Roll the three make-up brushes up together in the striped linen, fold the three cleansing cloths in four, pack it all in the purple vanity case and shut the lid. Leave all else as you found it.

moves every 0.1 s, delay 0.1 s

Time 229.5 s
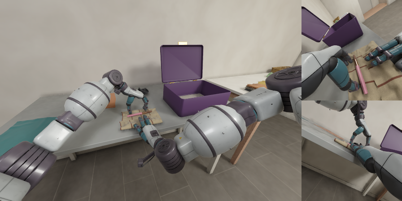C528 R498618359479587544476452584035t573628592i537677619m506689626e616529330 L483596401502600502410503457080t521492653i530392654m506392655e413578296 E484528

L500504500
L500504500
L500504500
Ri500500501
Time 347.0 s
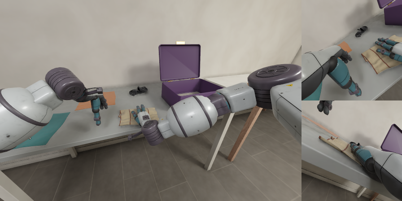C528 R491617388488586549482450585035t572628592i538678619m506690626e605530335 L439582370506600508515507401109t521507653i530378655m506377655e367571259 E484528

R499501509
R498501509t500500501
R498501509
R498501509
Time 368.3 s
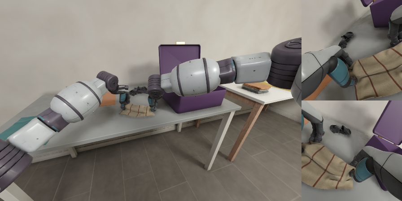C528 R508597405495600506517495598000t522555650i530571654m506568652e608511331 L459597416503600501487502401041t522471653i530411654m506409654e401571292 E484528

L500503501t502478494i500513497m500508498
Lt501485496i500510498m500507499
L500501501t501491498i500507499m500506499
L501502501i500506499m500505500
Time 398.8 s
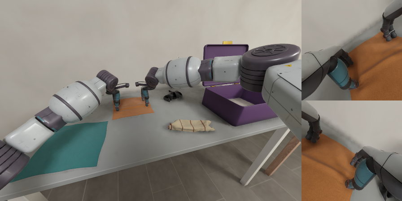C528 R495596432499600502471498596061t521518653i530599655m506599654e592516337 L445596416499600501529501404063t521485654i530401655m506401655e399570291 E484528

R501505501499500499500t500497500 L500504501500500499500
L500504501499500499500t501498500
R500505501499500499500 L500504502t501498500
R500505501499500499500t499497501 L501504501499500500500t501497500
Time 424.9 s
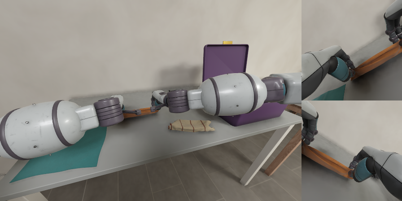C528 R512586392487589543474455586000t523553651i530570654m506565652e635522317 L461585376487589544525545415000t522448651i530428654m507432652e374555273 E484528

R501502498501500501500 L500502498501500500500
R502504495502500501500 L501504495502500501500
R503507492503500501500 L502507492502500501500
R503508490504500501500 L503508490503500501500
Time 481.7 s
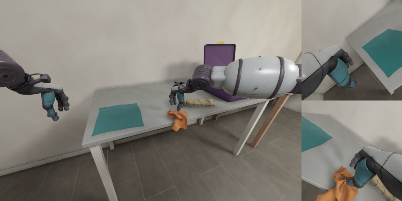C528 R544583397497599510465490593046t521525653i530592655m506592655e650518303 L401568353500600500523500403056t521480653i530404655m505404655e349544232 E484528

R507481481513500505500i500505500m500505500
R508486479512500505500
R507491482510499504500
R505495486507499503500
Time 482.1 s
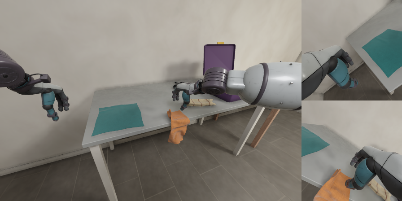C528 R546576390490595528467470589060t521518653i530598655m506598655e659524293 L401568353500600500523500403056t521480653i530404655m505404655e348545232 E484528

R503498492503500501500
hold
R499500500
hold
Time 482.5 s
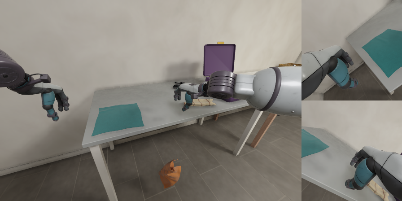C528 R548575387488594532467466588060t521518653i530598655m506598655e663527288 L401568353500600500523500403056t521480653i530404655m505404655e348545232 E484528

hold
hold
hold
hold
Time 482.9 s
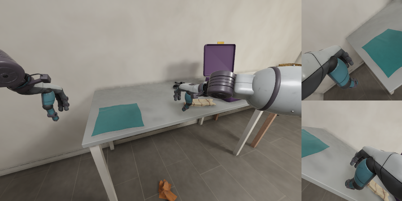C528 R547575387488594532467466588060t521518653i530598655m506598655e663527288 L401568353500600500523500403056t521480653i530404655m505404655e348545232 E484528

hold
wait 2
E498509
E492532
E485562
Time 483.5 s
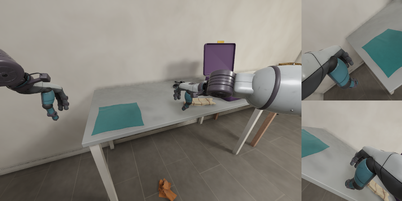C529 R547575387488594532467466588060t521518653i530598655m506598655e663527289 L401568352500600500524500403056t521480653i530404655m505404655e348544232 E484529

E479584
E479586
E484564
hold
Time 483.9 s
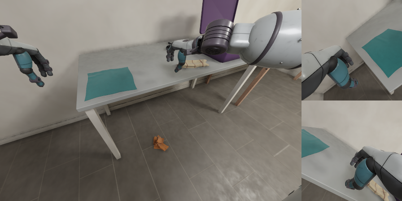C547 R534568393486594531460466585060t521518653i530598655m506598655e657520305 L391561347500600500531500405056t521480653i530404655m505404655e349538222 E479547

hold
hold
hold
hold
hold
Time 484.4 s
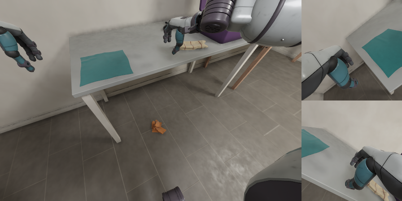C552 R530566395485594530458466584060t521518653i530598655m506598655e656519309 L388560346500600500533500406056t521480653i530404655m505404655e349536220 E478552

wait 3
R501500500
hold
R502499500
R502499500
R502498500
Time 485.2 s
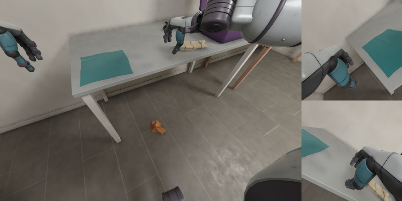C552 R531566395485594530458466584060t521518653i530598655m506598655e656519309 L388560346500600500533500406056t521480653i530404655m505404655e349536220 E478552

R503499499501501499500
R504498499e500496498
R504498500e501494497
R504497500e501496497
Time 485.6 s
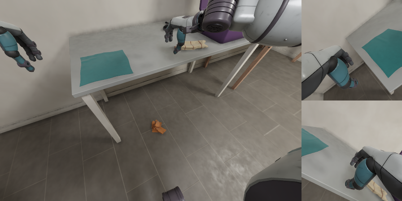C552 R532565395486594531458466584060t521518653i530598655m506598655e656518308 L388560345500600500533500406056t521480653i530404655m505404655e349536220 E478552

R504499500500500499500e502497497
R505498500501501499500e502497497
R505498499e501497497
R506497499500501499500e501497497
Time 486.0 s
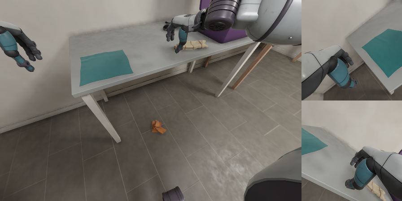C552 R534564395487594532459465584060t521518653i530598655m506598655e657517307 L389559345500600500533500406056t521480653i530404655m505404655e349536220 E478552

R506498499e501497497
R506497499500501499500e504497495
R507497499501501499500e503497495
R507497499e504497494
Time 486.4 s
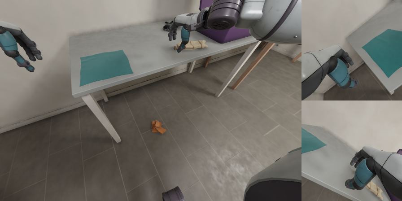C552 R537563394489594533459466585060t521518653i530598655m506598655e658515305 L388560345500600500533500406056t521480653i530404655m505404655e349536220 E478552

R507497499501501499500e504496494
R508497498e503496494
R508497498500501499500e503496494
R508497499500501499500e502496495
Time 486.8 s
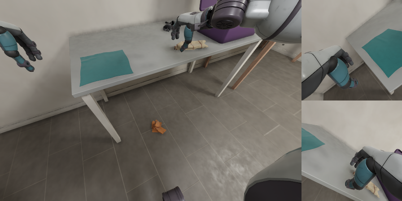C552 R540562394490594534460465585060t521518653i530598655m506598655e660514302 L388560345500600500533500406056t521480653i530404655m505404655e349536220 E478552

R508498499500501499500e504498494
R509497498500501499500e504498493
R509497498500502499500e505498493
R509497498e504497493
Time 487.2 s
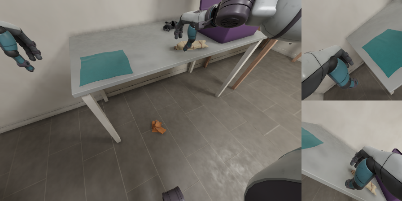C552 R544561393492594534461465585060t521518653i530598655m506598655e662513300 L389559345500600500533500406056t521480653i530404655m505404655e349536220 E478552

R509497498501501499500e503496493
R509498497501501499500e503498493
R509498497500502499500e505501493
R509498497e504500493
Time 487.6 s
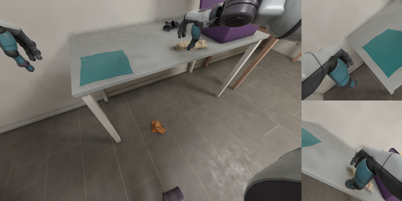C552 R548560392493593535462465586060t521518653i530598655m506598655e664512297 L389559345500600500533500406056t521480653i530404655m505404655e349536220 E478552

R509498497500501500500e503500493
R508498497500501500500e503498493
R508499497500502500500e504499493
R508499497e504501493
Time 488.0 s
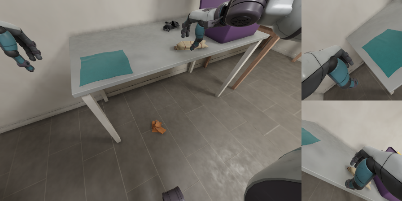C552 R551559391494593535464465586060t521518653i530598655m506598655e666513293 L388559345500600500533500406056t521480653i530404655m505404655e349536220 E478552

R508499496e503501493
R507499496500501500500e504502493
R506499496e503502494
R506500496499501500500e503501494
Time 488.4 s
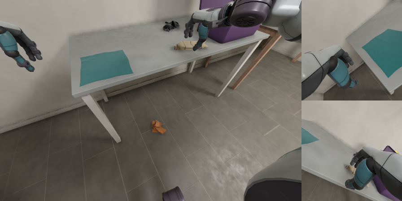C552 R554559390494593536465465587060t521518653i530598655m506598655e667514290 L388560345500600500533500406056t521480653i530404655m505404655e349536220 E478552

R506500496499501500500e503501494
R505500496e504502494
R505500496500501501500e503502494
R504500496e504504494
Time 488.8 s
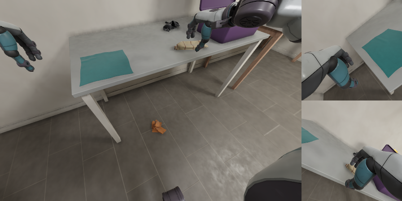C552 R557559388494594535466465587060t521518653i530598655m506598655e669515288 L389559345500600500533500406056t521480653i530404655m505404655e349536220 E478552

R504501495e502504495
R503501495e502505496
R502501496499501501500e502505497
R502500496e502506497
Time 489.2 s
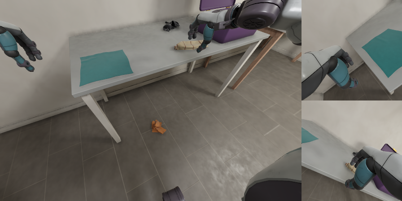C552 R558559386494593535467465588060t521518653i530598655m506598655e670517285 L389559345500600500533500406056t521480653i530404655m505404655e349536220 E478552

R501501495e503508497
R500501495e503507497
R500501496499499501500e502505497
R499501496e502508498
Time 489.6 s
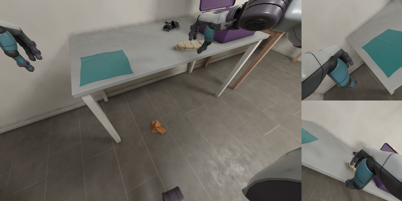C552 R558559384493594534468465588060t521518653i530598655m506598655e671519284 L388559345500600500533500406056t521480653i530404655m505404655e349536220 E478552

R499500496e501507499
R498502495500500501500e501507499
R498501495e501507499
R497500496500499501500e501505499
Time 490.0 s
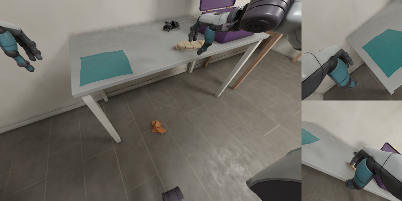C552 R558560382491594534468465588060t521518653i530598655m506598655e672522283 L388560345500600500533500406056t521480653i530404655m505404655e349536220 E478552

R497501496e500504500
R497501496499499501500e500505500
R496501496e500505501
R496500496e500505502
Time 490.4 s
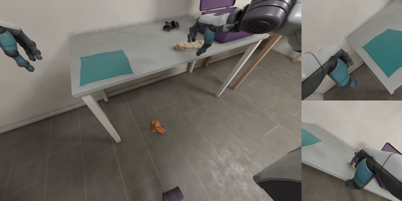C552 R556560380489594533467465588060t521518653i530598655m506598655e672524283 L389559345500600500533500406056t521480653i530404655m505404655e349536220 E478552

R496501496500499500500e501505501
R496500496e500504501
R495501496499499501500e501504501
R495501496499499501500e500504502
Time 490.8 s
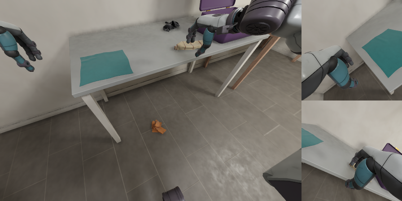C552 R555560379489594533466465588060t521518653i530598655m506598655e672526283 L388560345500600500533500406056t521480653i530404655m505404655e349536220 E478552

R495500496500498500500e499503502
R495499496e499503503
R495500497500499500500e499503503
R496500497e499503503
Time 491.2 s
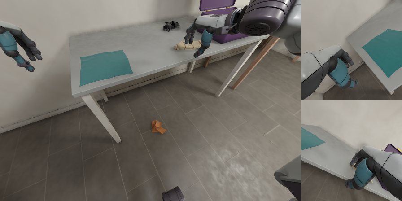C552 R552560377488594532465466587060t521518653i530598655m506598655e672527284 L388559345500600500533500406056t521480653i530404655m505404655e349536220 E478552

R496500497500499501500e500502502
R496500497e500502502
R496500497500499500500e499502503
R496500497499498500500e499502503
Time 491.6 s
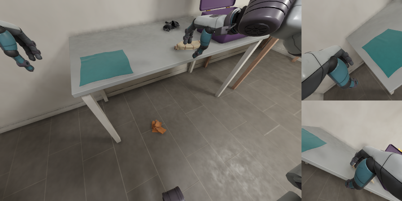C552 R550560376487594532464465587060t521518653i530598655m506598655e672528285 L389559345500600500533500406056t521480653i530404655m505404655e349536220 E478552

R496500497e499501502
R496500498500499500500e499501502
R497499498e499501502
R497499498500499500500e499501502
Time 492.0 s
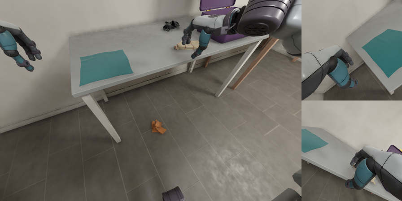C552 R549560375486594531462466586060t521518653i530598655m506598655e671529286 L389559345500600500533500406056t521480653i530404655m505404655e349536220 E478552

R497500497e499501501
R497500497500499500500e499501501
R497500498
R497500499
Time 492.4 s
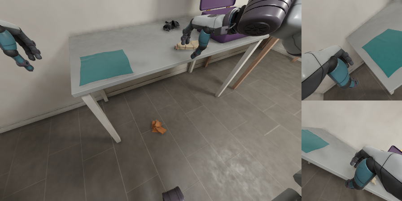C552 R548559373486594531461466586060t521518653i530598655m506598655e671529286 L389559345500600500533500406056t521480653i530404655m505404655e349536220 E478552

R498500499
R498500499500499500500
hold
R499500499
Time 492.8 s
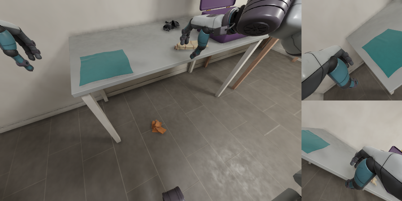C552 R547559373485594531461466585060t521518653i530598655m506598655e671529287 L389559345500600500533500406056t521480653i530404655m505404655e349536220 E478552

R499500499
R499500499
hold
hold
hold
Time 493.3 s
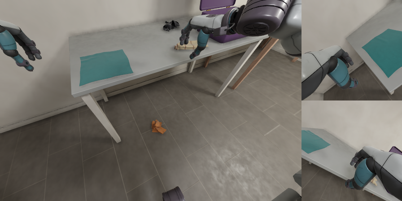C552 R546559373485594531460466585060t521518653i530598655m506598655e671529287 L389559345500600500533500406056t521480653i530404655m505404655e349536220 E478552

R503510497498500499500
R506522494495500498500
R509535491493500497500
R510543490492500496500
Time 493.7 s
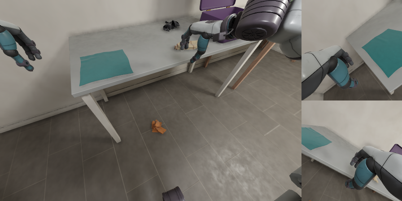C552 R548565371487596527460470587060t521518653i530598655m506598655e671529286 L389559345500600500533500406056t521480653i530404655m505404655e349536220 E478552

R508547491493500497500
R504549492495500498500
R503550493497500498500
R502550494498499499500
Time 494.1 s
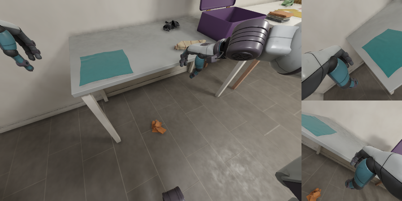C552 R551586366491598518459480589060t521518653i530598655m506598655e672529284 L389559345500600500533500406056t521480653i530404655m505404655e349536220 E478552

R502550495
R501550496499500500500
R501551497499500499500
R500551499499500499500
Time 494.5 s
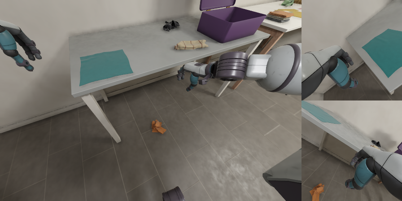C552 R552607364492598516458482589060t521518653i530598655m506598655e671531286 L389559345500600500533500406056t521480653i530404655m505404655e349536220 E478552

R499551500
R499550500499500500500
R498550499498500500500
R497550499e489521515
